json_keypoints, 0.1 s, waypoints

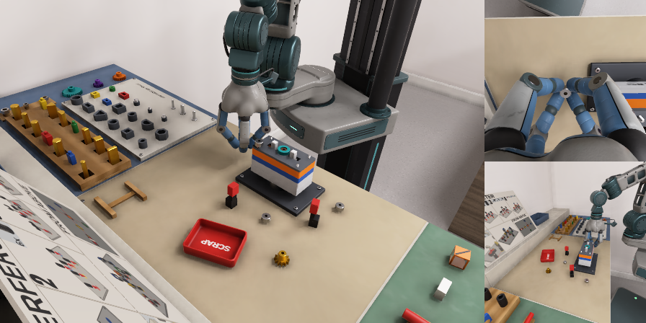R 393 193 48, -1 -1 -100, 42 91 -1, 13, tips 0 -16 157, 16 0 157, 0 16 157, -16 0 157. Base. Camera 740 841 537, -38 -71 -60, -89 45 3
{"arm": {"points": [394.2, 193.8, 167.6, 386.4, 178.1, 47.7, 400.2, 207.8, 47.4], "thumb": [0.0, -15.5, 157.1], "index": [16.2, 0.0, 157.2], "middle": [0.0, 16.1, 157.2], "ring": [-15.8, 0.0, 156.9]}, "base": [0.0, 0.0, 0.000]}

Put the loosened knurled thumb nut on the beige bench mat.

{"arm": {"points": [393.0, 193.9, 138.8, 387.9, 185.3, 18.8, 399.2, 201.8, 18.8], "thumb": [0.0, -13.0, 155.6], "index": [11.7, 0.0, 155.2], "middle": [0.0, 11.6, 154.7], "ring": [-11.8, 0.0, 154.9]}, "base": [0.5, 0.0, -0.001]}
